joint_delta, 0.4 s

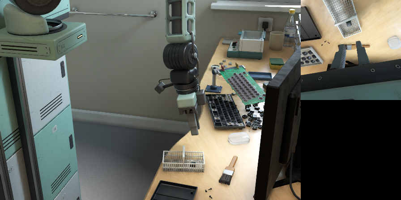R joints -46 66 -19 122 -32 -20 67, 587 55 132, 21 1 -98, -6 100 0, 25. Torso joints 872. Camera 755 -949 681, -26 87 -41, 96 28 -2

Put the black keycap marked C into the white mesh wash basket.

done
